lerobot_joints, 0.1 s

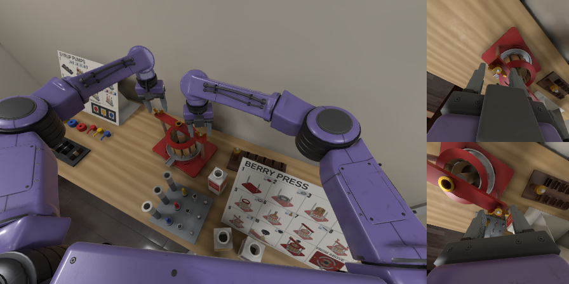R joints 95 -5 82 61 -49 -102 -95, 524 96 223, 0 0 -100, 20 -98 0, 54. L joints 99 37 72 62 -47 -100 63, 632 293 223, -1 0 -100, 16 -99 0, 54. Torso joints 801. Base. Head 6 54. Camera 123 7 727, 58 6 -81, 10 -100 0
{"right_j1.pos": 95.1, "right_j2.pos": -4.8, "right_j3.pos": 81.6, "right_j4.pos": 60.6, "right_j5.pos": -49.3, "right_j6.pos": -102.3, "right_j7.pos": -95.2, "right_grip.pos": 57, "left_j1.pos": 99.3, "left_j2.pos": 37.0, "left_j3.pos": 72.0, "left_j4.pos": 62.3, "left_j5.pos": -46.7, "left_j6.pos": -99.9, "left_j7.pos": 63.4, "left_grip.pos": 57, "t1.pos": 801.2, "forward.pos": 0.0, "left.pos": 0.0, "turn_left.pos": 0.0, "pan.pos": 5.6, "tilt.pos": 54.3}

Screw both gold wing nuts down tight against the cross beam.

{"right_j1.pos": 91.0, "right_j2.pos": -4.4, "right_j3.pos": 87.7, "right_j4.pos": 60.5, "right_j5.pos": -53.6, "right_j6.pos": -107.3, "right_j7.pos": -125.1, "right_grip.pos": 15, "left_j1.pos": 102.0, "left_j2.pos": 36.2, "left_j3.pos": 67.1, "left_j4.pos": 62.2, "left_j5.pos": -44.0, "left_j6.pos": -97.2, "left_j7.pos": 94.2, "left_grip.pos": 15, "t1.pos": 800.6, "forward.pos": -0.2, "left.pos": 0.0, "turn_left.pos": 0.0, "pan.pos": 5.6, "tilt.pos": 54.3}
